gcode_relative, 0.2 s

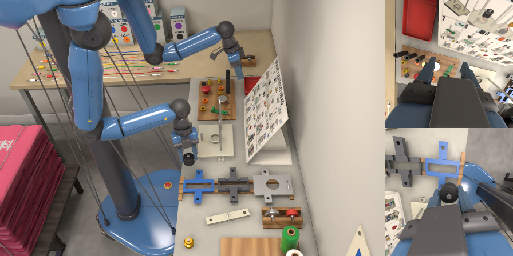R 290 -184 136, 5 -18 -98, -97 -26 0, 43. L 505 250 223, 26 2 -97, 8 -100 0, 64. Base. Camera 453 -1087 1175, -10 71 -69, 99 6 -9

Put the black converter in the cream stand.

T1 G91 G1 X15.3 Y42.6 Z2.1 A0.2 B-0.1 C5.8 S32.0
